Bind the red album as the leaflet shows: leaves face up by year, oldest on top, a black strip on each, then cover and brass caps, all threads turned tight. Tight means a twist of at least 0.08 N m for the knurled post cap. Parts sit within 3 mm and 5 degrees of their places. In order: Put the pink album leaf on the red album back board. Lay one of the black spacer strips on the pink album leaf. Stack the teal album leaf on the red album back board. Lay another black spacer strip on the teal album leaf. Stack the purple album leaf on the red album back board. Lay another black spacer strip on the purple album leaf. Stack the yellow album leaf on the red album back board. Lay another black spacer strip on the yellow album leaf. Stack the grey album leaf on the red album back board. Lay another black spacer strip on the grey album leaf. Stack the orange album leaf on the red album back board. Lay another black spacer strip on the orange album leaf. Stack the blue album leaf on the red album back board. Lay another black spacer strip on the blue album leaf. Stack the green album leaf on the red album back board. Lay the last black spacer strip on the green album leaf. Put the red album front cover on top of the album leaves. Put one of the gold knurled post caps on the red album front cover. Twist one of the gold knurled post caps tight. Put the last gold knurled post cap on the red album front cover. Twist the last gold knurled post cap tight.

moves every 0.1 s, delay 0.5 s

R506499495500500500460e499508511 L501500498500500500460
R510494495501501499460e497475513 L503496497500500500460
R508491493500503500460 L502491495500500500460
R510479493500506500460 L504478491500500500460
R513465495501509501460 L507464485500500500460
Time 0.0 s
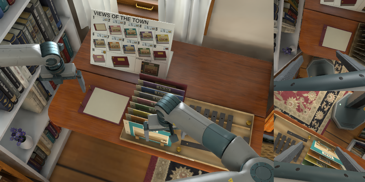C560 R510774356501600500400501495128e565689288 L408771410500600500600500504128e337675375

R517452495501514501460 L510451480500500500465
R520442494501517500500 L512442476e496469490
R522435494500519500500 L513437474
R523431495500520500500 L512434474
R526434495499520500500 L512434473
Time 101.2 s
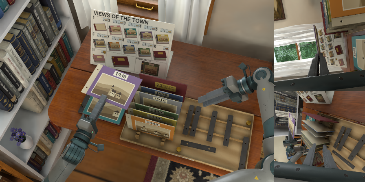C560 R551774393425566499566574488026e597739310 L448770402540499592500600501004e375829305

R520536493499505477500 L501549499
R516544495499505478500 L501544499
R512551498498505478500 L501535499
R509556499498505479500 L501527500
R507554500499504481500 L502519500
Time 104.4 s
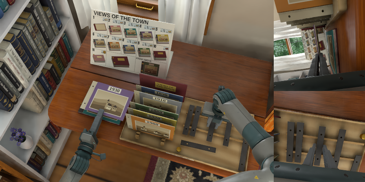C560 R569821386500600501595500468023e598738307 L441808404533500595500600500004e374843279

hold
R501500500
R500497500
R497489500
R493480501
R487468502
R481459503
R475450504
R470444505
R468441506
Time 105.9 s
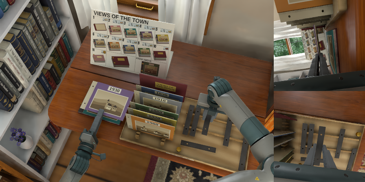C560 R560801388500600501595500468023e597738309 L441808404533500595500600500004e374843279

R440484510
R435493511
R432499511e456495560 Le490500498
R430501512e454485556
R430501512500501501500e452478553
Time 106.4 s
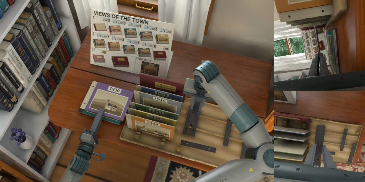C560 R543778391500600501595500468023e591741324 L441808404533500595500600500004e374843279

R430501512e450475550
R430501512e445474549
R430501511e441478548
R431501511e438478545
R431503511e435478542
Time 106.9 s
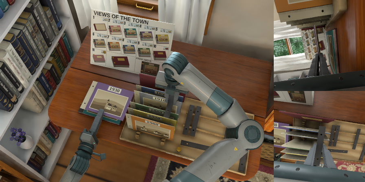C560 R516774397501600500595499468023e579740345 L441808404533500595500600500004e374843279

R433508512e433482539
R434513511e432488536
R436522511
R439529510
R441535510
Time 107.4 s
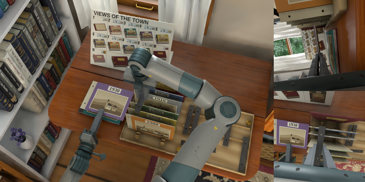C560 R486774403501600500594499467023e560732362 L441808404533500595500600500004e374843279

R441538510
R442539510
R444539509
R451535508
R459530507
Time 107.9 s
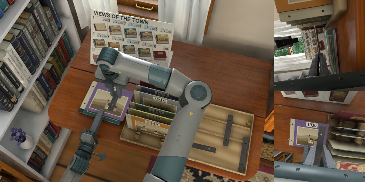C560 R457780408501600500594499467023e538729376 L441808404533500595500600500004e374843279

R470522505
R481515503
R491508501
R497504500500501501500
hold
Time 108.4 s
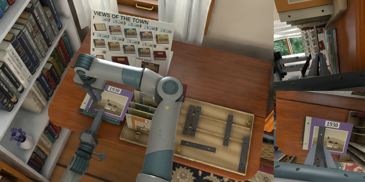C560 R433795413501600500594499467023e516736383 L441808404533500595500600500004e374843279

hold
hold
hold
hold
hold
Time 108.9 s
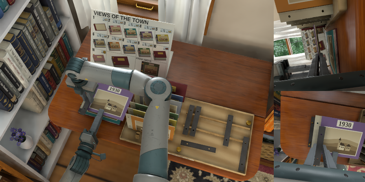C560 R424801415500600500594500467023e508739385 L441808404533500595500600500004e374843279

R501500499
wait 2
L499501501
L496501502
L491502503
L487502504
L487503504501499501500
L490504503
L495505501
L499505500
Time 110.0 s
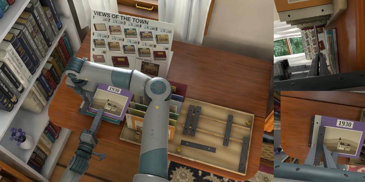C560 R424801415500600500594500466023e508739385 L440808404533500595500600500004e374843279

L501506500
L501507500
L501507500
L501506499
hold
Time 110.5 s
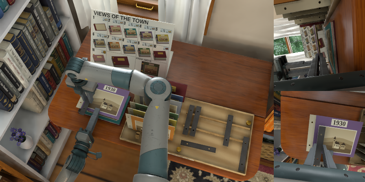C560 R424801415500600500594500466023e508739385 L435809406532499595500600501004e370842280

hold
hold
L501503500499500500500
L501505500498500500500
L501509500497500501500
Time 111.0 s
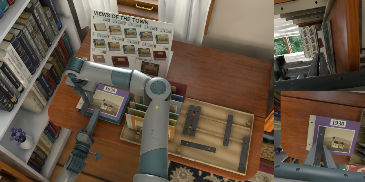C560 R424801415500600500594500466023e508739385 L435811406532499595500600501004e370843278

L501513500495500501500
L501514500494500501500
L501514500493500501510
L502511500494500500507
hold
hold
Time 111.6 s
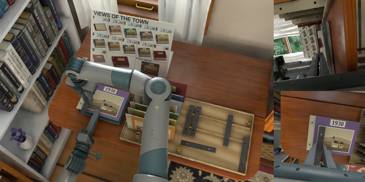C560 R424801415500600500594500466023e508739385 L435812406532500595499600500004e370843278

hold
L502500498
L503501496
L505501491
L507501487
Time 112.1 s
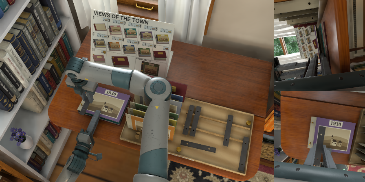C560 R424802415500600500594500466023e508739385 L435816406532505595497600495013e369843279

L510501484
L511501482
L511500482
L510501483
L508501487
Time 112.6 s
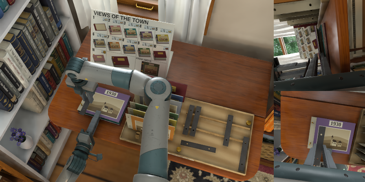C560 R424801415500600500594500466023e508739385 L436816405532506595498600494013e369843278

L506501491
hold
L502501497
hold
hold
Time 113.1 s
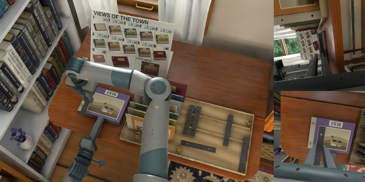C560 R424801415500600500594500466023e508739385 L439816398532506595498600494012e372845273

hold
R500502502
R499503505
R496506510
R493509516501500500500
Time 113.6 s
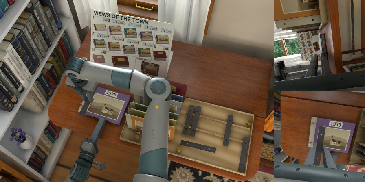C560 R424801415500600500594500466023e508739385 L441816395532506595498600494012e373846271

R490512520
R488513523
R488513522
R490513520
R494512514
R496510509
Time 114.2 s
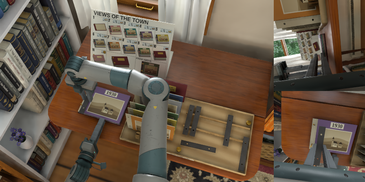C560 R422803419500600500594500466023e504740386 L440816395532506595498600494012e373846271

R499508504
R500507501
R501507500
R501507500
R501506500
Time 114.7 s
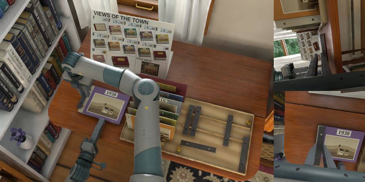C560 R418809427500600500594500466023e496743386 L440816395532506595498600494012e373846271

hold
hold
R502501499
hold
hold
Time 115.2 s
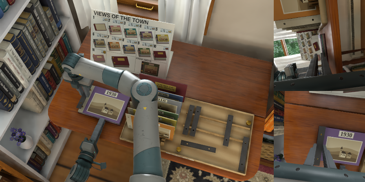C560 R417811428500600501594500466023e496744386 L441816395532506595498600494012e373846271

R501501499
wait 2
R501502499
R502505499
R502509499
R502513500
R501515500
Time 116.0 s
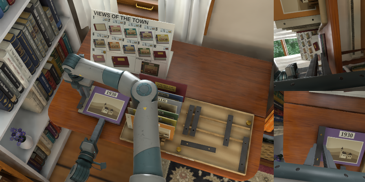C560 R417812428500600501594500466023e496745386 L440816395532506595498600494012e373846271

R501515499
R501513499
R501509499500500500510
R501505499500500500506
hold
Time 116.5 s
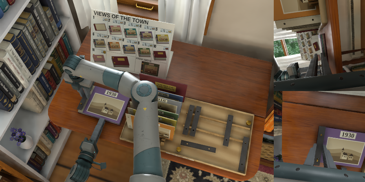C560 R417816428500600501594500466023e496747386 L440816395532506595498600494012e373846271

hold
hold
R502501500
hold
hold
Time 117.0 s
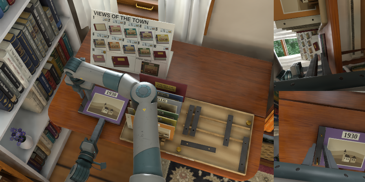C560 R417819428500600500594500466029e495748386 L440816395532506595498600494012e373846271

R501498499
R502494499500499500500
R504488497501498500500
R507482495502496501500
R513475492503493502500
R518470489503489502500
R524466484504485502500
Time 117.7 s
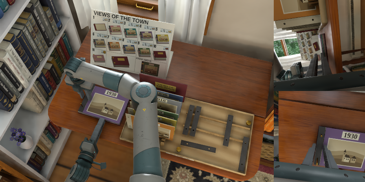C560 R417819428500600501594500466029e495748386 L440816395532506595498600494012e373846271

R529463480505482503500
R533462478506479504500e536476495
R536462476507478504490e538479493
R537462475507477504500e538480491
R537463474507477504500e537482489
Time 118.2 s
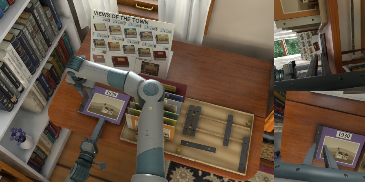C560 R421809425498600504597503476029e502744386 L441816395532506595498600494012e373846271

R537463474507476504500 L501501500
R537464474507476504500
R538466475507476504500
R540470476507476503500
R543476477507476503500
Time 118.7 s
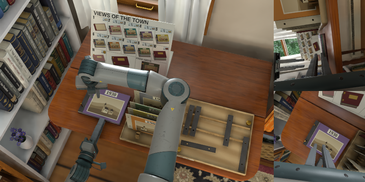C560 R435793416491599513599508507019e524736382 L441816395532506595498600494012e373845271

R546482478506476504500
R549489480506477504500
R552495480507477504500
R554500481507477504500
R555503481507476504500
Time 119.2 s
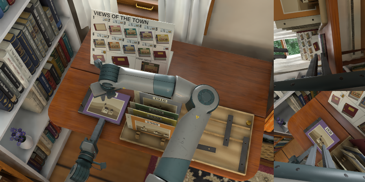C560 R450778405480596520590510542019e546732372 L441816395532506595498600494012e373845271

R555504482507476504500
R555504482507476504500
R553503483507478504500
R549503484506479503500
R542503486506482503500
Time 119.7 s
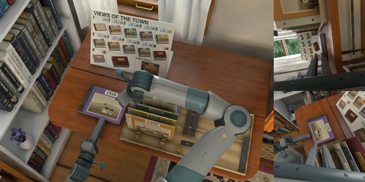C560 R473774395466592521568508573019e575737349 L441816395532506595498600494012e373845271

R534503488504485502500
R525503491503490501500
R517502494502493501500
R510502497
hold
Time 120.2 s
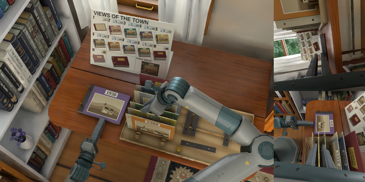C560 R494775388456588518541502591019e591740324 L441816395532506595498600494012e373845271

hold
hold
hold
hold
hold
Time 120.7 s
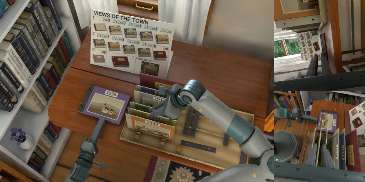C560 R500775385453587516532500595019e595740316 L440816395532506595498600494012e373845271

R501502500
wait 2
R502506500
R502511500
R502519500
R501526500
R501530499
R501531499
R502525499
R502518500
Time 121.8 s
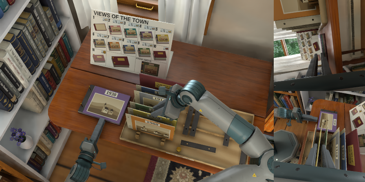C560 R500777385453587516531500595019e595740316 L441816395532506595498600494012e373845271

hold
R501506500
hold
hold
hold
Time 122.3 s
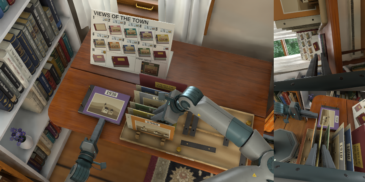C560 R500788385453587516531500595019e595741314 L441816395532506595498600494012e373845271

R501501499500500500481
hold
hold
hold
R502501500
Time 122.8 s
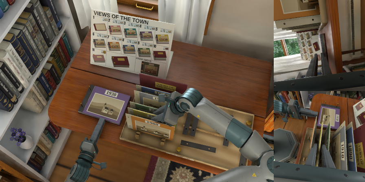C560 R500790385453587516531500595019e595741314 L440816395532506595498600494012e373845271

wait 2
R502498500
R501493500
R501484500
R501474499
R502460499
R502449499
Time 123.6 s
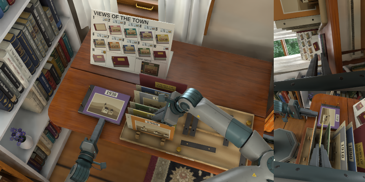C560 R500790385453587516532500595004e595741314 L441816395532506595498600494012e373845271

R501439500
R501434500
R501434500499500501500
R503437500498500501500e480485537
R504446501495501503500
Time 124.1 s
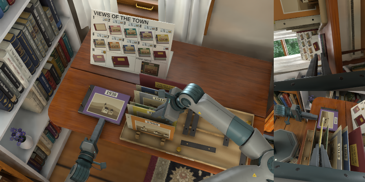C560 R500780385453587516532500595004e595741315 L441816395532506595498600494012e373845271

R505457502493502505500
R506473503489504508500
R507486504486505510500 L501501499500500500512
R509496505483506512500 L501498499
R509501506481506513500 L501494498
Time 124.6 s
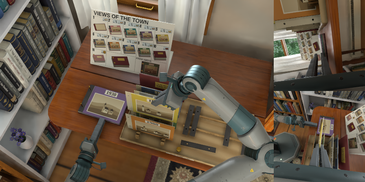C560 R500752385452587515532501595004e592738323 L440816396532506595498600494012e373845271

R510504507480507513500 L500485497
R510505507480507513500 L500476496501500500500e489497507
R510505507480507513500 L500463496e489495514
R510505507481507513500 L501451496502501499500e490492521
R511507507481507513500 L501440497503501499500e491489530
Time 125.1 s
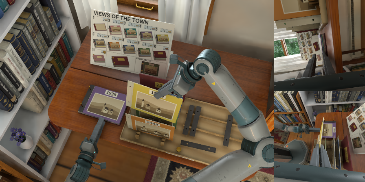C560 R503743387441581503536523590004e589736328 L440816395532506595498600494024e373845271

R511508507481507513500 L501434498e493485536
R511511508480507514500 L504432498503501499500e494482541
R510513509480507514500 L509434497503502499500e496479543
R511514509480507513500 L519442493503506499500e496479540
R511515509480507513500 L530450489502509500500
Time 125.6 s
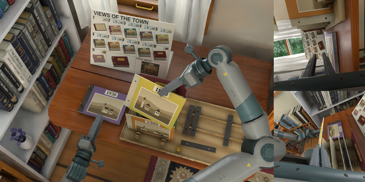C560 R506744390426566488537555575004e590738327 L440801394532505595498600496024e372844276

R511515509480507513500 L543461485501514500500
R511516509480507513500 L554469480501518500500
R512516510480507513500 L564478477501522500500
R512515510480507513500 L569483475500524500500
R512515511481507513500 L568487478500523500500
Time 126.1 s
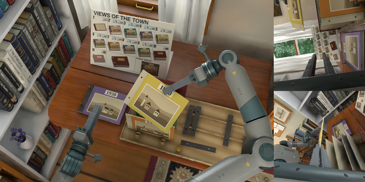C560 R510749393413545480529580552004e590741326 L443774392536501593500600500024e375836293

R511515510481507513500 L562490481500522500500
R510513509483506511500 L552493487500518500500e493482519
R509511508486505509500 L541495491500515500500e492485515
R507508506490503507500 L528498496500510500500e491489511
R505506504494502505500 L518499499500506500500
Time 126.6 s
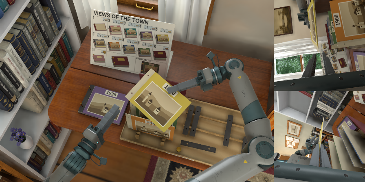C560 R515755397404518480513597521004e590744326 L470762382563500578500600501024e378825309

R503504502496501503500
hold
L502501500500501500500
hold
hold
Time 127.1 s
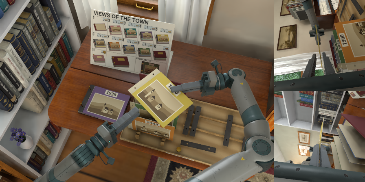C560 R518759401401501485501600502004e590746327 L486759378577500564500600501024e380819316

hold
L504501501
L507501504
L512501508
L516501512
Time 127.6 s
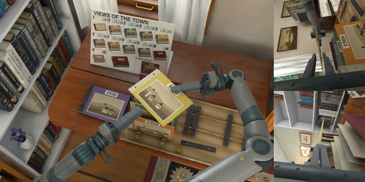C560 R518759401401500485500600500004e590747327 L486759379578500563500600500024e380819317

L519502514
L519501515
L516501512
L511501509
hold
hold
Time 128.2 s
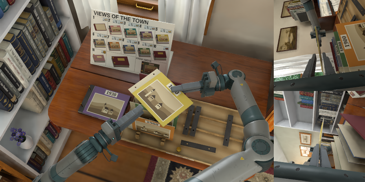C560 R518759401401500485500600500004e590747327 L489759381578500563500600500024e382818318

L502501500
L502501500500500500476
hold
hold
hold
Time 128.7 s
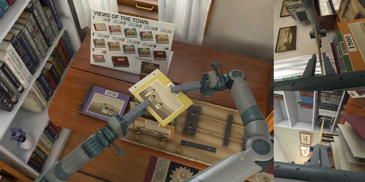C560 R518759401401500485500600500004e590747327 L495759386578500563500600500024e386815320

hold
hold
R502502500500500500522
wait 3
R504501500
R507501501
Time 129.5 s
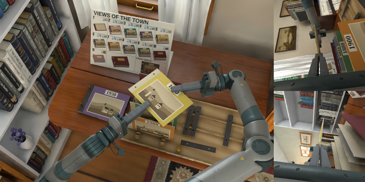C560 R518759401401500485500600500004e590747327 L495759386578500563500600500004e386815320

R514502502 L500501500
R523503502500500499500 L497502501500499500500
R532505501500501496500 L491503503500497500500
R539507500500502492500 L484504505500494500500
R542510497499503487500 L475505508500492500500e487513487
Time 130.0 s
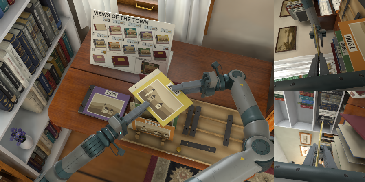C560 R519759401401500485500600500026e590747327 L495759386578500563500600500004e386815320

R541514493499504483500 L466506510501489500500e485516484
R539516489499504480500 L457508514500487500500e482518482
R538518487499505477500 L449509516501484499500e480518481
R539518486498505476500 L444510518500483499500e480518479
R539519486498506475500 L440510518501482500500e480518479
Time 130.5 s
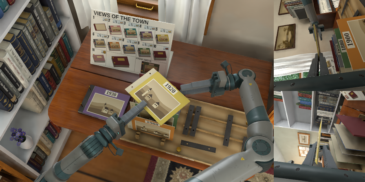C560 R532761401401508488508600499026e590746326 L490760388574500567500600500004e385817318

R540519486498506476500 L440512518500482500500
R540519486499506476500 L442513518500482500500
R541518485499505476500 L447518516500483500500
R541518485499505475500e508496477 L454524514501485500500
R541518485498505475500e507499479 L463532510501488500500
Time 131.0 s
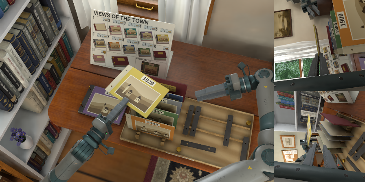C560 R547768395408539494539592495026e594742317 L469763395558500581500600500004e381824311

R541517485498506475500e506499479 L471539508500491500500
R541517485498506476500e505496480 L480545505500494500500
R541518485498506476500e505495480 L489551503
R538522486498505476500 L495555501
R534527489499505476500 L499554500
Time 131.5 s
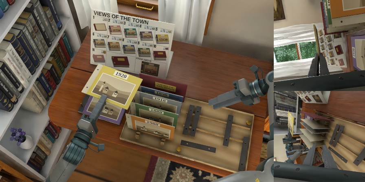C560 R562774389425566499566575489026e597740309 L448770402539500592500600500004e378830304

R528535491499505477500 L501550499
R521544494499505478500 L502543499
R515551497498505478500 L502535499
R511556498498505479500 L501527500
R508554499499504481500e500500501 L501518500
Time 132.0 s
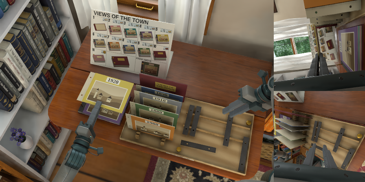C560 R579783382456590502588544479026e599739298 L441792404533499594500600501004e375839287

R506548499500503483500 L501512500
R504538500500503487500
R503527500500502491500
R503517500500502495500
L501501499
